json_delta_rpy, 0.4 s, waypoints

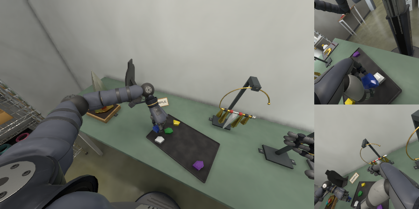R 334 -279 355, 20 94 -28, 95 -26 -16, 96, tips 15 -12 123, 21 106 124, 4 106 125, -13 107 122, -28 104 102. L 444 128 108, -1 0 -100, 57 83 0, 22, tips 15 -21 125, 15 -72 126, 7 -45 66, -10 -41 59, -21 -41 53. Base. Camera 128 26 619, 68 22 -70, 31 -95 0

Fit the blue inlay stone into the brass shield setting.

{"right": {"position": {"x": -0.3, "y": 0.1, "z": 0.1}, "thumb": {"thumb_x": 0.0, "thumb_y": 0.1, "thumb_z": 0.0}}, "left": {"position": {"x": 14.1, "y": 66.1, "z": -0.4}, "rotation": {"roll": 0.1, "pitch": -0.2, "yaw": 29.8}, "grip": 0.08, "thumb": {"thumb_x": 0.8, "thumb_y": -6.7, "thumb_z": -1.1}, "index": {"index_x": 0.6, "index_y": 5.9, "index_z": -0.7}, "middle": {"middle_x": 0.0, "middle_y": 0.5, "middle_z": 0.4}, "ring": {"ring_x": -0.1, "ring_y": -0.1, "ring_z": -0.1}, "little": {"little_x": 0.4, "little_y": 0.4, "little_z": 0.6}}}
